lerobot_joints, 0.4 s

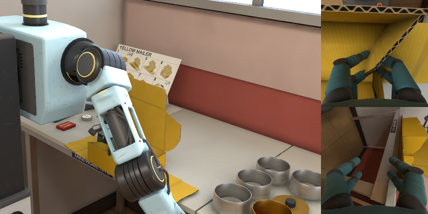R joints -20 44 -18 63 144 -64 -138, 290 -291 726, 43 84 -34, 15 30 94, 61, tips 18 -38 131, 19 39 131, -19 38 131, -19 -38 131. L joints 35 26 -68 96 43 -87 -32, 389 75 794, -1 -1 -100, 4 100 -1, 0, tips 19 -1 127, 19 -16 127, -19 -6 126, -19 9 126. Torso joints 761. Base. Camera -592 -978 1520, 72 60 -35, 65 -76 6
{"right_j1.pos": -20.0, "right_j2.pos": 43.7, "right_j3.pos": -18.1, "right_j4.pos": 62.7, "right_j5.pos": 144.2, "right_j6.pos": -64.3, "right_j7.pos": -138.2, "right_grip.pos": 55, "right_thumb_x.pos": 18.3, "right_thumb_y.pos": -38.2, "right_thumb_z.pos": 130.7, "right_index_x.pos": 18.6, "right_index_y.pos": 38.9, "right_index_z.pos": 131.4, "right_middle_x.pos": -18.6, "right_middle_y.pos": 37.9, "right_middle_z.pos": 131.0, "right_ring_x.pos": -18.6, "right_ring_y.pos": -38.2, "right_ring_z.pos": 131.0, "left_j1.pos": 35.4, "left_j2.pos": 26.3, "left_j3.pos": -67.8, "left_j4.pos": 96.2, "left_j5.pos": 43.1, "left_j6.pos": -87.4, "left_j7.pos": -31.5, "left_grip.pos": 0, "left_thumb_x.pos": 18.9, "left_thumb_y.pos": -1.4, "left_thumb_z.pos": 127.1, "left_index_x.pos": 18.6, "left_index_y.pos": -16.4, "left_index_z.pos": 127.4, "left_middle_x.pos": -18.6, "left_middle_y.pos": -6.0, "left_middle_z.pos": 125.5, "left_ring_x.pos": -18.6, "left_ring_y.pos": 8.5, "left_ring_z.pos": 126.5, "t1.pos": 760.8, "forward.pos": 0.0, "left.pos": 0.0, "turn_left.pos": 0.0}

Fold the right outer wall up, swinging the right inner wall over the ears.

{"right_j1.pos": -20.1, "right_j2.pos": 43.6, "right_j3.pos": -18.0, "right_j4.pos": 63.5, "right_j5.pos": 144.0, "right_j6.pos": -63.6, "right_j7.pos": -137.8, "right_grip.pos": 54, "right_thumb_x.pos": 18.3, "right_thumb_y.pos": -37.7, "right_thumb_z.pos": 131.1, "right_index_x.pos": 18.6, "right_index_y.pos": 38.6, "right_index_z.pos": 131.3, "right_middle_x.pos": -18.6, "right_middle_y.pos": 38.8, "right_middle_z.pos": 131.0, "right_ring_x.pos": -18.6, "right_ring_y.pos": -38.9, "right_ring_z.pos": 131.0, "left_j1.pos": 35.0, "left_j2.pos": 25.9, "left_j3.pos": -68.5, "left_j4.pos": 94.8, "left_j5.pos": 42.0, "left_j6.pos": -86.5, "left_j7.pos": -31.4, "left_grip.pos": 0, "left_thumb_x.pos": 21.1, "left_thumb_y.pos": -13.9, "left_thumb_z.pos": 119.9, "left_index_x.pos": 18.1, "left_index_y.pos": -4.0, "left_index_z.pos": 124.7, "left_middle_x.pos": -18.6, "left_middle_y.pos": 6.9, "left_middle_z.pos": 118.4, "left_ring_x.pos": -18.6, "left_ring_y.pos": -3.3, "left_ring_z.pos": 121.1, "t1.pos": 760.1, "forward.pos": 0.0, "left.pos": 0.0, "turn_left.pos": 0.0}
